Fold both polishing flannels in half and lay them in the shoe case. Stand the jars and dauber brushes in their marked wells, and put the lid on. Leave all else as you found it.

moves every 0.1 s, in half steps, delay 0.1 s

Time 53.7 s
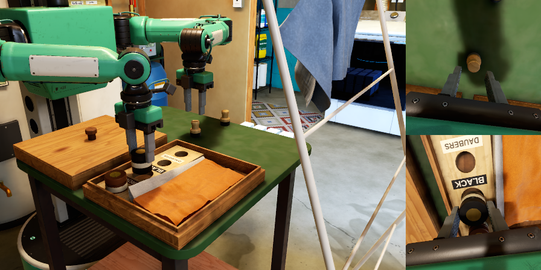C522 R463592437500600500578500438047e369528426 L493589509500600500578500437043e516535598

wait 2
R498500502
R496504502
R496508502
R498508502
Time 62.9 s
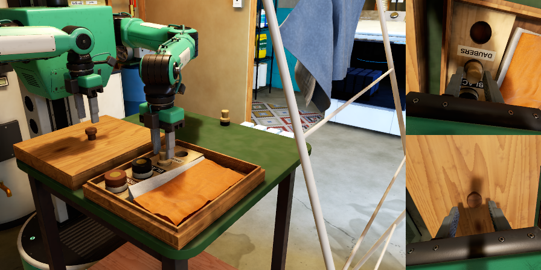C522 R418583481500600500578500437052e347523422 L473597450500600500578500437035e483539542

L508458519498500500507
L522454544
L538462571500500500500
L548482590e567488577
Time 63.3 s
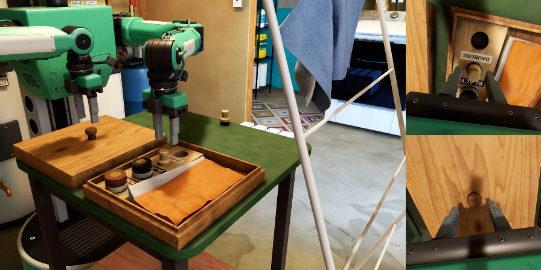C522 R418583482500600500578500437052e347523422 L478588458501600499578499437042e492535551

L550496598
L551500600
L551502600
L551502600
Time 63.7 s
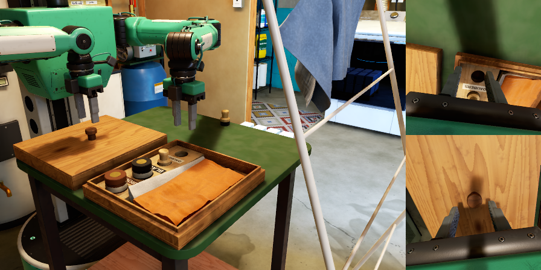C522 R418583482500600500578500437052e347524422 L488588477501600499578499437042e503534566

L551502600e542500597
L551500600
L551500600
L551502600
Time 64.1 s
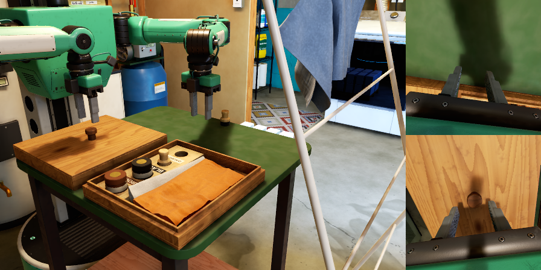C522 R418583482500600500578500437052e346523422 L500588501501600499578499437042e514535593

L550502598e518504597
L550500598e512500595
L548500596e508502592
L546500590e501502586
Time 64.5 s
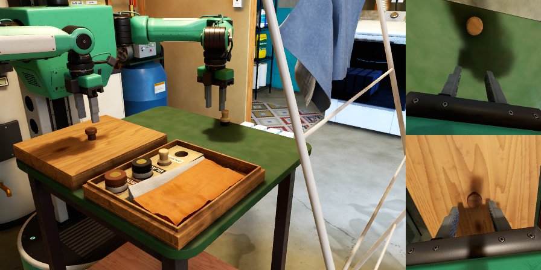C522 R418583482500600500578500437052e346523422 L512589522500600499578499437042e518535615

L536500573e500502568
L524500550e496502547
L512500529e498500524
L505498512
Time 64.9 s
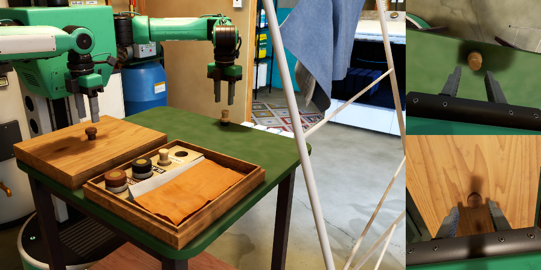C522 R418583482500600500578500437052e346524422 L518589534500600500578499437042e517535627

hold
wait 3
L498498500
L498498498
hold
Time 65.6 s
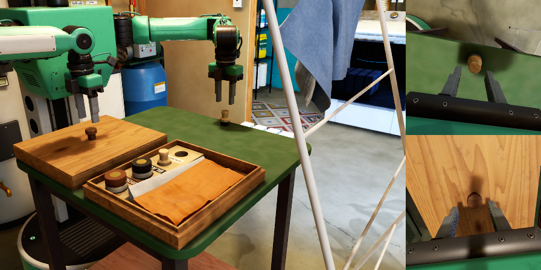C522 R418583482500600500578500437052e347524422 L518589534500600500578500437042e517535627

hold
hold
L498510500
L498522500
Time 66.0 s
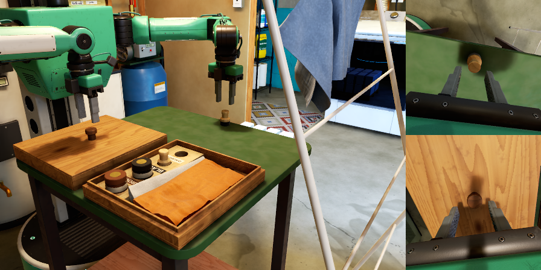C522 R418583482500600500578500437052e347524422 L518590534500600500578500437042e517536627

L500534500
L500540500
L500534498
L500522498500500500460
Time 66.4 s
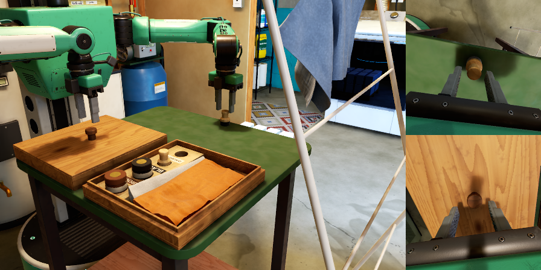C522 R419583482500600500578500437052e347524422 L518598533500600500578500437042e517539626

L500508500500500500460
L498500502500500500468
hold
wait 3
L498480502
